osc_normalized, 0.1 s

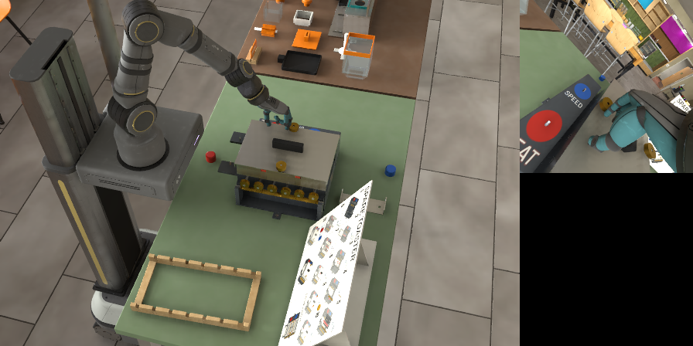R 407 190 173, 0 0 -100, 100 -1 0, 27, tips 13 12 105, 11 66 105, 5 37 62. Base. Camera 730 -1026 1458, -19 61 -77, 96 27 -3

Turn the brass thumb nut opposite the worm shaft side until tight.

[0.051, 0.024, -0.001, 0.000, 0.000, 0.000, 0.36, 0.000, 0.000, 0.000, 0.001, -0.007, 0.000, 0.000, 0.000, 0.000, 0.000, 0.000, 0.000]
